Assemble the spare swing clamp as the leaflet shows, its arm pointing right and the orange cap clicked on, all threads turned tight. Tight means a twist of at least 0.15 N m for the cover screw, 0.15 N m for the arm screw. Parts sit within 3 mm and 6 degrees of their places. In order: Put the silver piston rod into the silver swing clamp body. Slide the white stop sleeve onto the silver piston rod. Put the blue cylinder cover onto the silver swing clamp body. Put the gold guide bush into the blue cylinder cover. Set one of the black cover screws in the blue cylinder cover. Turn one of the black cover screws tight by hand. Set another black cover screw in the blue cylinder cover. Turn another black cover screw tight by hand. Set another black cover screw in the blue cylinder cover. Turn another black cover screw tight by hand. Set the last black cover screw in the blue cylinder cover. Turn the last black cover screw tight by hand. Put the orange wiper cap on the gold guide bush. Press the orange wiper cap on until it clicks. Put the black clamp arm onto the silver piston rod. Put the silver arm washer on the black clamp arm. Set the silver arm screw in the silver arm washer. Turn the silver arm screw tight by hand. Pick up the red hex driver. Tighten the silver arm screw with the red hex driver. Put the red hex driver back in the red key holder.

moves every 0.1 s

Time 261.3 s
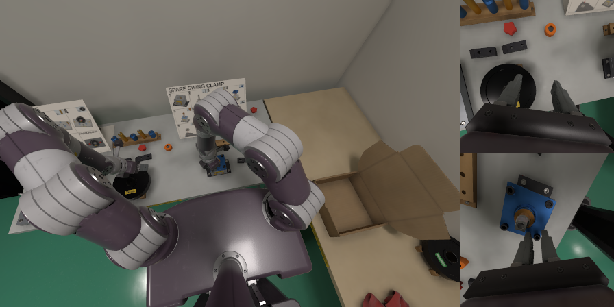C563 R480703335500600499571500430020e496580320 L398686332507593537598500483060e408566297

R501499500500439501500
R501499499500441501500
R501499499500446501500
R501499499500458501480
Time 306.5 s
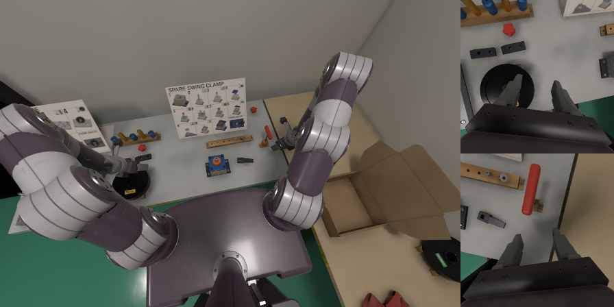C563 R566692362488594531583493555060e571569337 L398684332507593537598500483060e409564295

R508489502497489485500
R505486500495487485500
R499483497492485486500
R491481494491483488500
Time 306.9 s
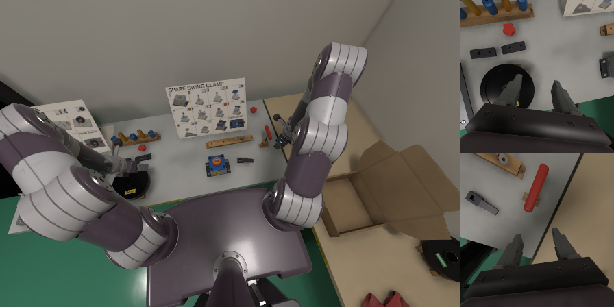C563 R568687363501597523571483569060e563563335 L398684332507593537598500483060e409564295

R479479490489481493500
R467478488489480499500
R457477487490479504500
R447478487492477510500
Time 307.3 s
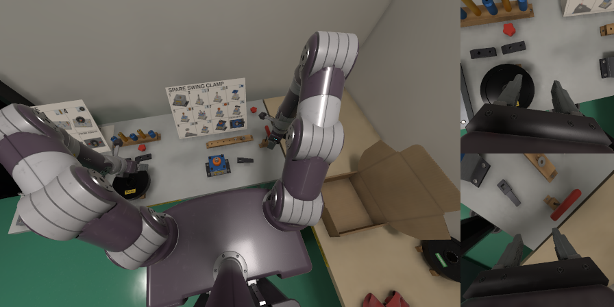C563 R553677358498600508544494590060e552555332 L398684332507593537598500483060e409564295

R441477489495477515500
R441476492498479517500
R443476494500480518500
R450478495502483517500
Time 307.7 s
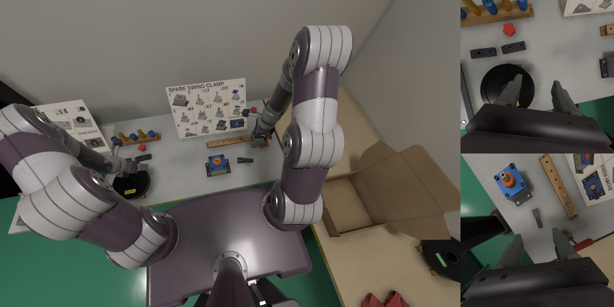C563 R528668356475597502515502599060e544549326 L398684332507593537598500483060e409564295

R461482496503487515500
R473486498503491511500
R486492499501495507500
R495497499500498503500
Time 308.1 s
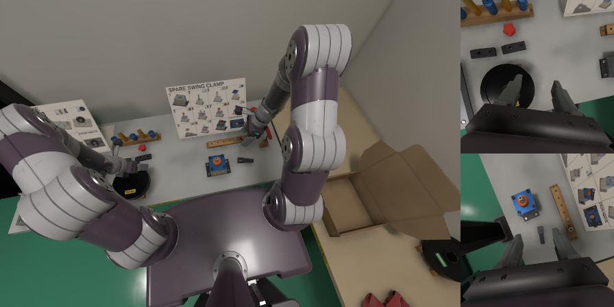C563 R518663355463593502504500600060e541547323 L398684332507593537598500483060e409564295

R500499499
hold
hold
R501506499500500500488
R501514499
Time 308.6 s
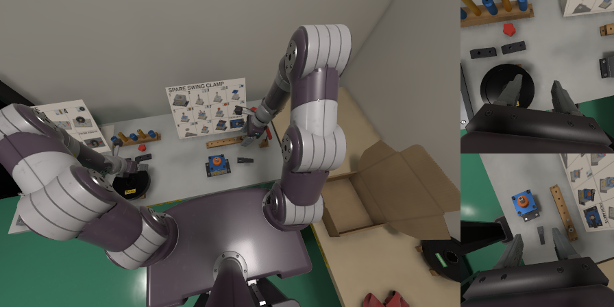C563 R518663355463593502504500600060e541548324 L398684332507593537598500483060e409564295

R501527499
R501538500
R501547499
R501550499
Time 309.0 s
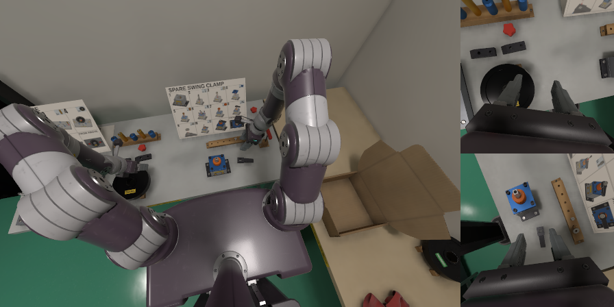C563 R518679355463593501503500600048e541560333 L398684332507593537598500483060e409564295

R501552499
R501552499
R501549499
R501543500
